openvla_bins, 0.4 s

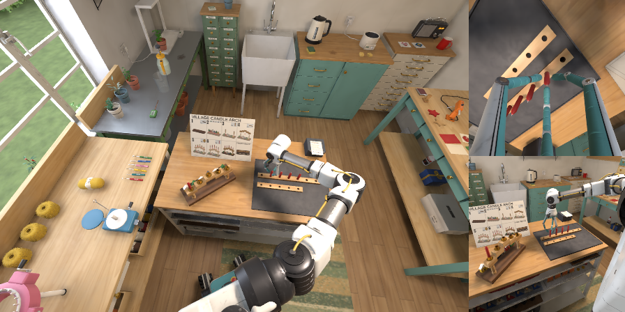R 238 99 1251, 0 56 83, -16 -82 55, 26, tips 0 -19 200, 17 10 200, -17 10 200. Base. Camera 1175, 0 -56 -83

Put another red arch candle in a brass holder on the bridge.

127 128 129 128 128 128 38 128 128 128 128 128 128 128 128 128 128 128 128
